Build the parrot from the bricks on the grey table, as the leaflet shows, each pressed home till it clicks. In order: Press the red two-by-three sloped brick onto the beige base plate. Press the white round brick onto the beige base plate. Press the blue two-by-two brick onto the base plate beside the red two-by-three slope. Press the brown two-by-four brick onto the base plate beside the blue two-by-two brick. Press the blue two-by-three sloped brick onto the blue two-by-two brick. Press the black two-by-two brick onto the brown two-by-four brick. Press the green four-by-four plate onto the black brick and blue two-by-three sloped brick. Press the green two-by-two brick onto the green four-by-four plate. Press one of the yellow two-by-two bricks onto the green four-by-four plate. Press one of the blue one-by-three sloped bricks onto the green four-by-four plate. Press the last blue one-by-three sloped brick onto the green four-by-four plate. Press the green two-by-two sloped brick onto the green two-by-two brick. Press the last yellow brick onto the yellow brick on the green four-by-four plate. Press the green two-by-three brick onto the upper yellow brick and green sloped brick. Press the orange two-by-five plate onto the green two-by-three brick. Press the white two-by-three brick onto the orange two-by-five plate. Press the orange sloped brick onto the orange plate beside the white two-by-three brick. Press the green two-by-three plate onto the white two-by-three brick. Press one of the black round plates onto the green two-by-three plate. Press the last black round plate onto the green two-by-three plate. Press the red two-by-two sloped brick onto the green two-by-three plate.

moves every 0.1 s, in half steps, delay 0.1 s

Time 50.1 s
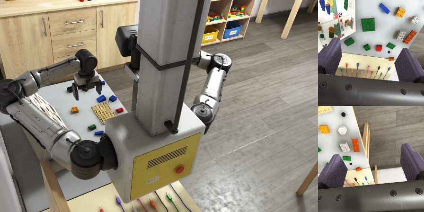C540 R520732568500600500586500552094e601697561 L450725520501600500585499552094e391690464

hold
B500497502
B500488508
B500476516
B500465523
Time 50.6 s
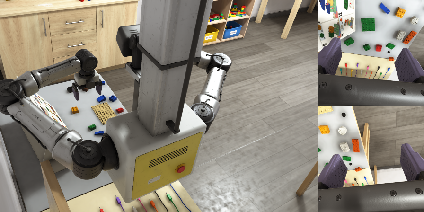C540 R520732570500600500584500554094e602697565 L452725520501600500584499554094e395690463

B499455530
B497446535
B496439540
B494435543
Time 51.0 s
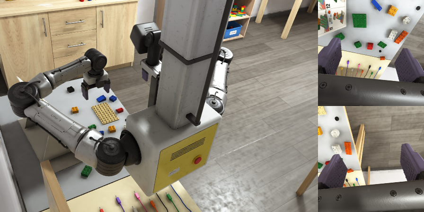C540 R526732580500600500579500562094e607697583 L463725523501600500579499562094e411690461

B491433544
B489434543
B489438542
B488444539
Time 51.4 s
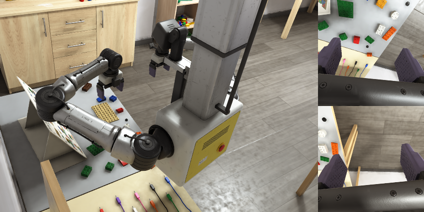C540 R534732591500600500570500571094e614697605 L479725527501600500570499571094e435690458

B487452534
B488460527
B491470521
B494481513
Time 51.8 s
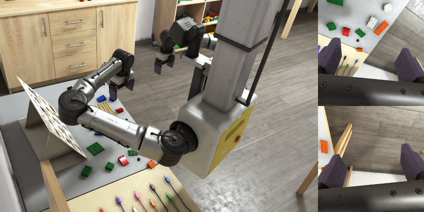C540 R539732597500600500564500577094e617697617 L490725528501600500564499577094e452690456

hold
hold
hold
hold
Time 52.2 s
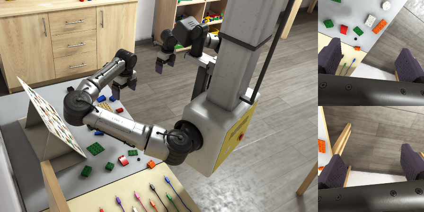C540 R539732597500600500563500578094e617697619 L490725528501600500563499578094e453690456

hold
hold
hold
hold
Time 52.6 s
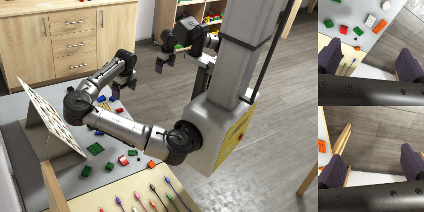C540 R539732598500600500563500578094e617697618 L490725529501600500563499578094e453690456

R491508478500500500460 L506492487
R483518451500502500460 L510480470499498503500
R470530419500504500460 L515468451
R461538399500504500460 L520460441
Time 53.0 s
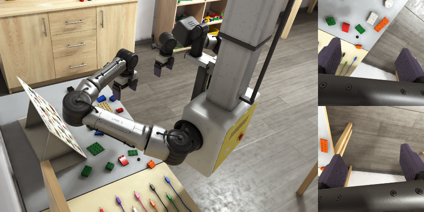C540 R536735588500600500564500577083e611698618 L492721523500600500562500578094e453687452

R456540388500504500463 L522454436
R458538388498506501500e405506483 L522454436
R458538388498506501500e401504477 L524454435
R459538389500506500500 L525454437
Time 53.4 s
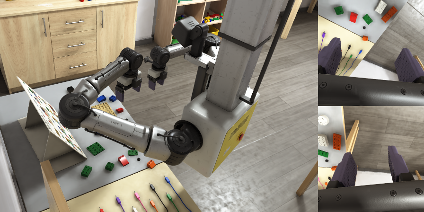C540 R527744565500600500567500574047e591700615 L497712509500600500562500578094e453682443

R458538388500506500500 L524454435
R458536388498506501500 L522452436
R458538388498506501500 L523454437
R457538390500506500500 L523454437
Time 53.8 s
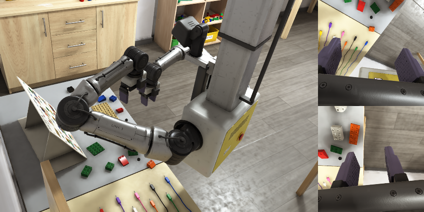C540 R518752541500600500570500571046e568704605 L502702496499600500562500578094e454676433

R459538389500506500500e401520427 L525454437
R459538389e407518423 L524454435
R459538389498504501500e413520416 L522456436
R459540389498506501500e420528411 L522456436e516478447
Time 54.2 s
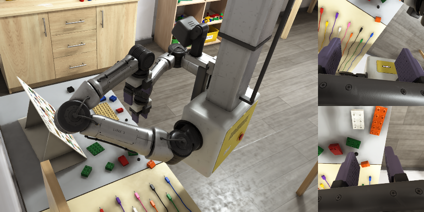C540 R509760517500600500573500568046e548708589 L507692482499600500562500578094e457672423

R459542389500506500500 L524456435
R460544391501506502500 L524458435
R465548404501506502500 L523470439
R470544419498504501500 L521478444
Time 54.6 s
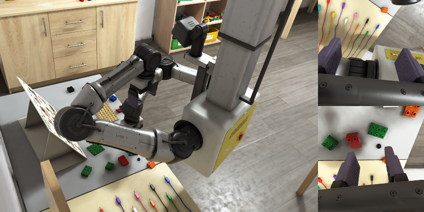C540 R500770495500600501576500565046e534715568 L512683468499600500562500578094e461667412

R477538442498504501500 L516492459
R484532465 L509500475
R492518486 L505504490
L501502497
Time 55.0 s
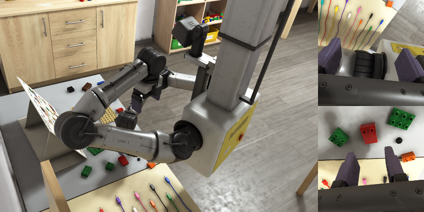C540 R497776486500600500577500563046e531720559 L514683462499600500562500578094e462667407

hold
hold
R500500500
R500510500e499504498 L500510500e501510497
R500528500e499522498 L500526500e501526497
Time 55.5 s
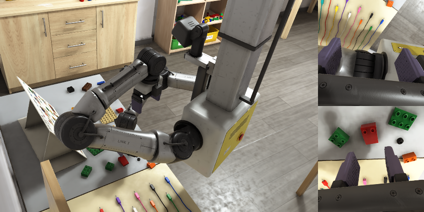C540 R497776486500600500577500563046e530720560 L514683462500600500562501578094e462668407

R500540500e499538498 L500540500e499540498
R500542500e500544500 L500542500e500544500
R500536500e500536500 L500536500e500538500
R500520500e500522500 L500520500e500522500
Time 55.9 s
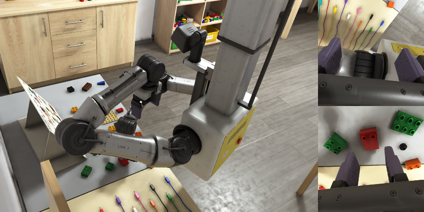C540 R497785486500600500577500563046e530729560 L514691462500600500562500578094e462677407

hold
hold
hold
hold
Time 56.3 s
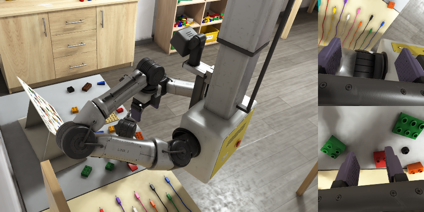C540 R497786486500600500577500563046e530729560 L514692462500600500562500578094e462677407

R514498492
R529494482
R547494471502500499500
R555498465502502499500
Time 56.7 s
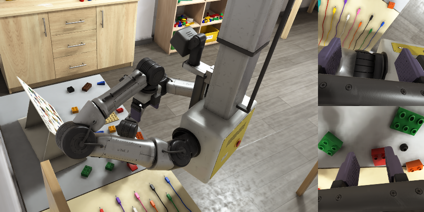C540 R501785483500600500577500563046e530729558 L514693462500600500562500578094e462677407

R540510476
R518520491
hold
R500504500
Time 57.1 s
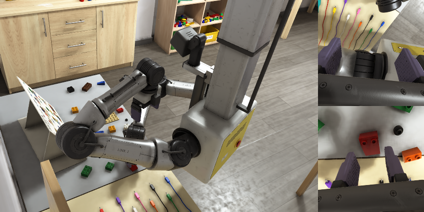C540 R508788479500600501578500563046e530731557 L514693462500600500562501578094e462677407

hold
hold
R500514500
R498526501498500501500
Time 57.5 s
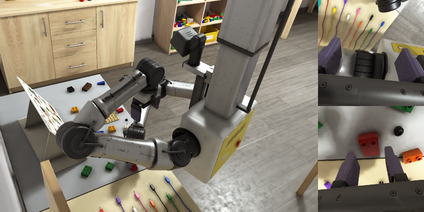C540 R508788479500600500578500563046e530732557 L514693461500600500562501578094e462677407

R500530500
R500526500500500500460
R500518500500500500460
R500512500500500500460
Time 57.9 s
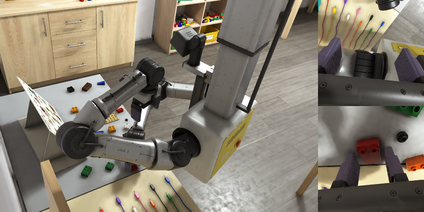C540 R508794479500600500578500563046e530735556 L514693462500600500562501578094e462677407

hold
R500502500500500500462
hold
hold
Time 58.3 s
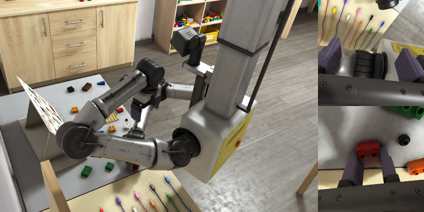C540 R508795479500600500578500563031e530736556 L514693462500600500562501578094e462677407

hold
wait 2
R500486500
R498470505e497478503
R485462532e504468526
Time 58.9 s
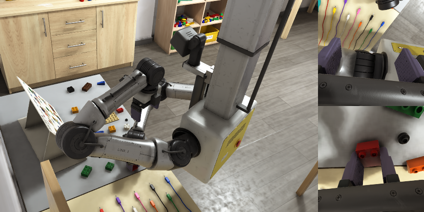C540 R508792479500600500578500563031e530734557 L514693461500600500562501578094e462677407

R470464561500502500500
R458468590500504500500
R453474604500504500500
R449480610500506500500
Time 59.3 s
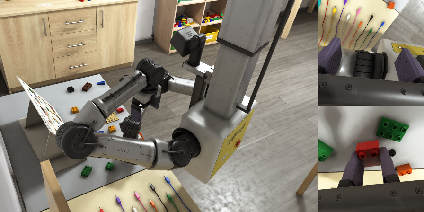C540 R500785496500600500579500561031e535728569 L514693462500600500562500578094e462677407

R447484611
R447486611500504500500e531480552
R447488611500504500500e528478545
R448492613502506499500
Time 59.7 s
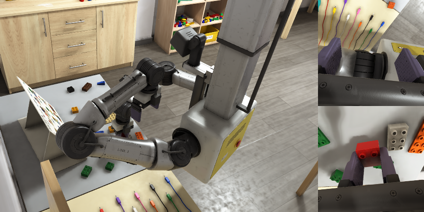C540 R488782520500600499581500558031e542725581 L514693462500600500562500578094e462678407

R448492613
R449494610500504500500 L500500500
R448496608501506502500
R451500601
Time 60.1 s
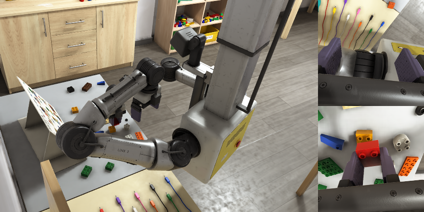C540 R478781544500600500583500555031e546724586 L514693462500600500562500578094e462678407

R457502592501504502500e504498505
R466508571e500496500
R475512551500502500500e496502495
R486516525e495512493
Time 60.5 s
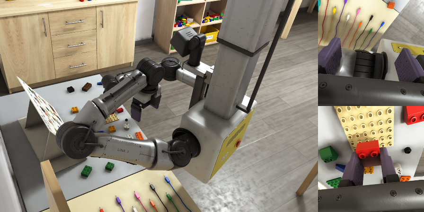C540 R470782560500600499584500554031e546724587 L514693462500600500562500578094e462678407

R495518509
R500518500
R502516499
R499512498
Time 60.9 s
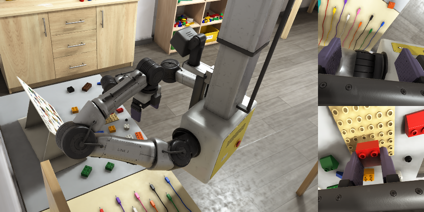C540 R470786561500600500584500554031e546727586 L514693462500600500562501578094e462677407

R499508498
R500504500
hold
hold
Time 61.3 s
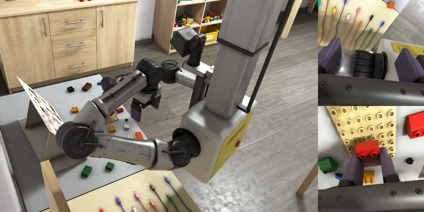C540 R469787561500600500584500554031e546728586 L514693462500600500562500578094e462677407

R500500500
R499502498
R499514498
R499524498
R499524498
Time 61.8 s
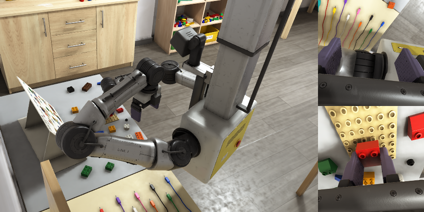C540 R469789561500600499584500554031e546729585 L514693462500600500562501578094e462677407

R499518498
R500514500
R500510500
R500512500
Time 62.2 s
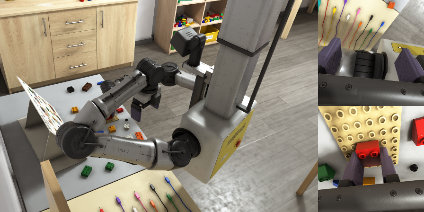C540 R469793560500600500584500554031e546731585 L514693462500600500562501578094e462677407

R500514500
R500520500
R500524500
R502522499
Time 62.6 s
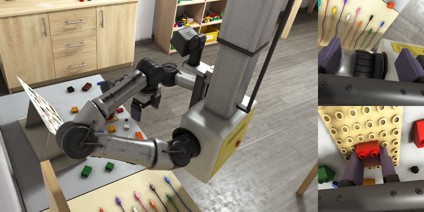C540 R469793561500600500584500554031e546732584 L514693462500600500562500578094e462677407

R502520499
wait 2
R502510499500500500511
R502504499
R502502499
hold
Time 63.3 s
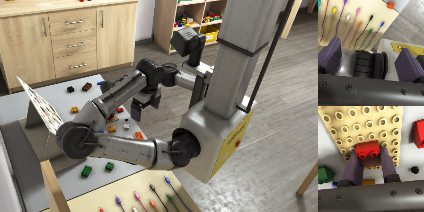C540 R469794560500600500584500554041e546732585 L514693462500600500562500578094e462678407

R500498500
hold
hold
hold
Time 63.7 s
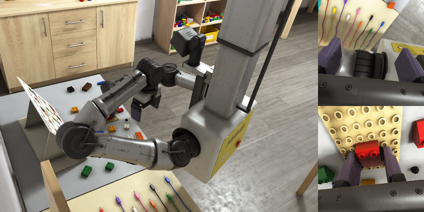C540 R469794560500600500584500554042e546732585 L514693462500600500562501578094e462677407

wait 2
R500478500
R503458497500500500504e501470508
R523446487500496500500
R547452473502490499500
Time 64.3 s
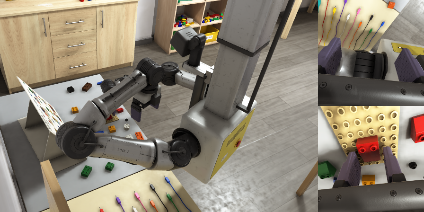C540 R470788560500600500584500554042e547727587 L514693462500600500562501578094e462678407

R573466456500486500500
R590482445500484500500
R590498445499486498500e531492531
R580514452499488498500e523500521
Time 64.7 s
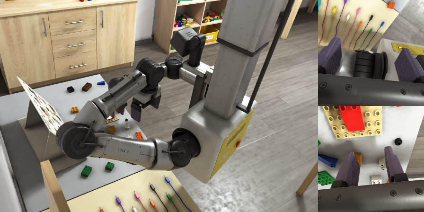C540 R486781550499600501578500562046e554724595 L514693462500600500562500578094e462677407

R553526466499490498500
R531530479499492498500
R512518491
hold
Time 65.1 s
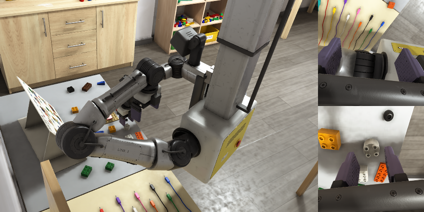C540 R496786544500600500574500567046e556726596 L514693462500600500562500578094e462677407

hold
hold
R500516500
R499530498
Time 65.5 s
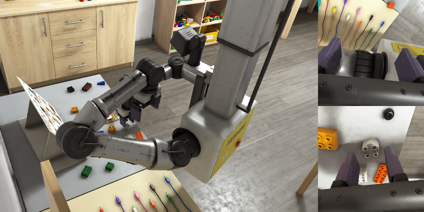C540 R496787544500600500574500567046e556727596 L514693462500600500562500578094e462677407

R499534498
R500530500501500502460
R500522500501500502460
R500514500500500500460
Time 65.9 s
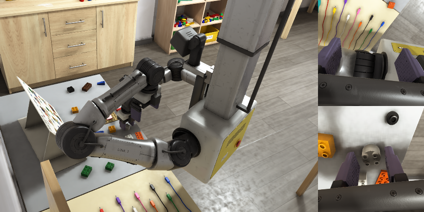C540 R496794544500600501574500567046e556731596 L514693462500600500562501578094e462677407

R500506500
R500502500500500500464
hold
hold
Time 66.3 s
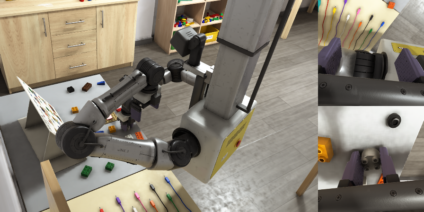C540 R496795544500600500574500567030e556731595 L514693462500600500562501578094e462677407

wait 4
R500486500
R497470503
R483460522500502500500
R466460544498506501500e500472504
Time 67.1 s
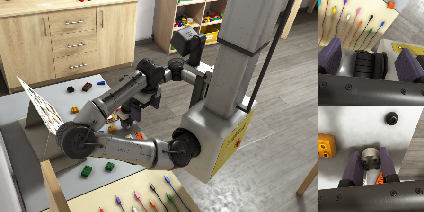C540 R494790545500600500574500567030e556728596 L514693462500600500562501578094e462677407

R448464565500508500500
R438470578500510500500
R434476584500510500500
R434482584501510502500
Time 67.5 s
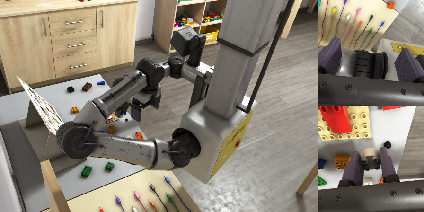C540 R482783561500600500579500562030e555725595 L514693462500600500562501578094e462677407

R432486585501508502500e474492478
R434490584500508500500e469494469
R436494579503508501500e461500461
R443502569503508501500e464506456
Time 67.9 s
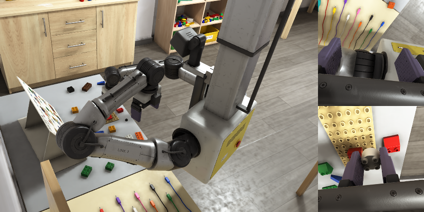C540 R468780579500600499582500557030e549724589 L514692462500600500562501578094e462677407

R457510554503506501500e466510457
R470514538500506500500
R483520522
R494522507
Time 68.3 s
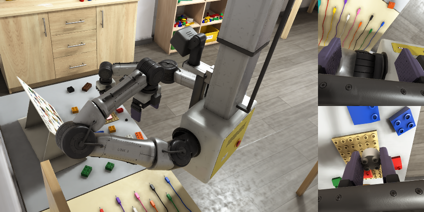C540 R461783588500600499585500553030e542726581 L514693462500600500562501578094e462677407

R500520500
R502516499
R500510500
R499508498
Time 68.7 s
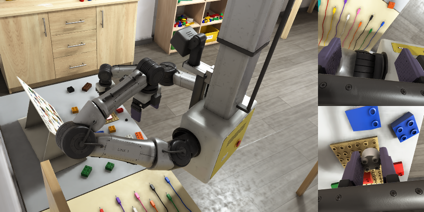C540 R462786588500600500585500553030e542728581 L514693462500600500562501578094e462677407

hold
R500502500
hold
hold
R500512500
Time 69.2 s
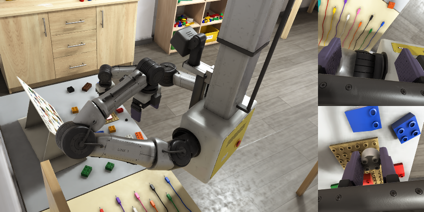C540 R461787588500600500585500553030e542729580 L514693462500600500562500578094e462677407

R500522500
R500524500
R498516501
R498512501
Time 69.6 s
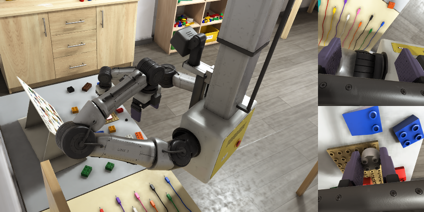C540 R461791588500600500585500553030e541731579 L514693462500600500562501578094e462677407

R500510500
R502510499
R502512499
R502516499500500500500
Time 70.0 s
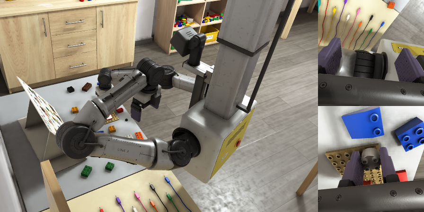C540 R461792588500600500585500553030e541732578 L514693462500600500562501578094e462677407

R502520499
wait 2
R502508499500500500512
R502502499
hold
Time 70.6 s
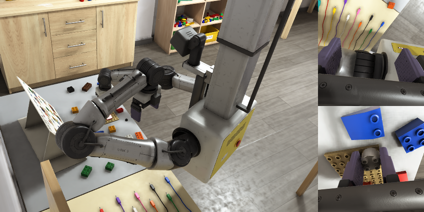C540 R461793588500600500585500553030e541732578 L514693462500600500562501578094e462677407

R502500499
hold
hold
hold
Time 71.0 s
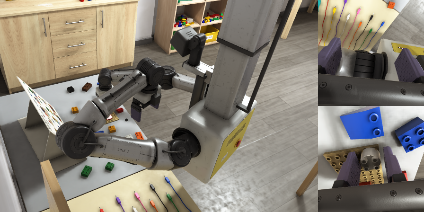C540 R461793588500600500585500553042e541732579 L514693462500600500562500578094e462677407

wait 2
R500480500
R501462504500504500504
R508456516500532500500e511468523
R518464529500564500500
